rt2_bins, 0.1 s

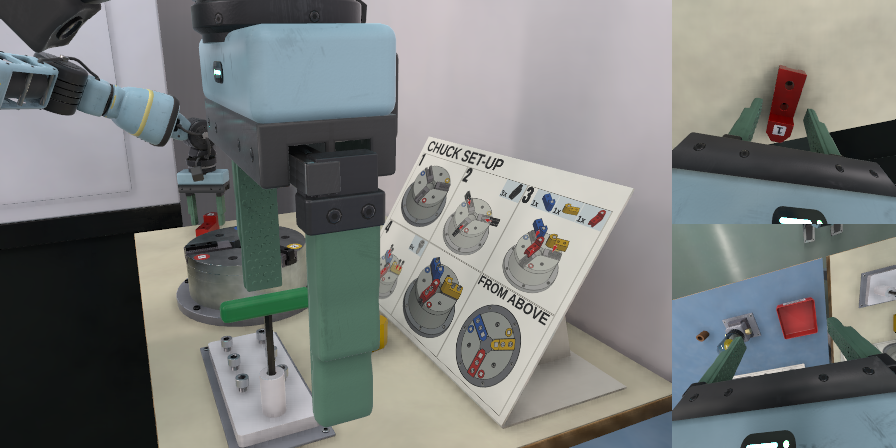R 312 -388 300, 0 0 -100, 0 100 0, 110. L 398 658 32, 1 0 -100, -88 47 -1, 57. Base. Camera 255 -598 413, 34 89 -31, 93 -36 -2

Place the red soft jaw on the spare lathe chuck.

0 128 128 128 128 128 128 0 128 128 126 128 128 128 124 128 128 128
